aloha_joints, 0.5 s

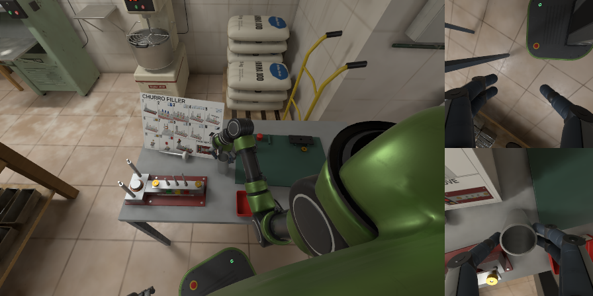R joints 12 4 114 32 -96 129, 499 -254 932, -2 -3 -100, -66 -75 4, 48, tips 0 -35 145, 12 30 147, -12 31 146. L joints -4 -51 133 0 -106 0, 138 216 817, 27 -2 -96, -96 7 -27, 70, tips 0 44 145, 12 -43 147, -12 -43 147. Torso joints 660. Base. Head -28 54. Camera 95 -34 1656, 51 -27 -81, -47 -88 0
[-0.075, -0.893, 2.321, -0.001, -1.850, -0.001, 0.55, 0.000, 0.044, 0.145, 0.012, -0.043, 0.147, -0.012, -0.043, 0.147, 0.208, 0.073, 1.986, 0.565, -1.673, 2.256, 0.38, 0.000, -0.035, 0.145, 0.012, 0.030, 0.147, -0.012, 0.031, 0.146, 0.660, 0.000, 0.000, 0.000, -0.487, 0.949]

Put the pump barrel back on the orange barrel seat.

[-0.074, -0.893, 2.321, -0.001, -1.849, -0.002, 0.56, 0.000, 0.044, 0.145, 0.012, -0.043, 0.147, -0.012, -0.043, 0.147, 0.205, 0.085, 2.010, 0.566, -1.701, 2.278, 0.26, 0.000, -0.003, 0.133, 0.012, 0.003, 0.137, -0.012, 0.005, 0.138, 0.660, 0.000, 0.000, 0.000, -0.487, 0.949]
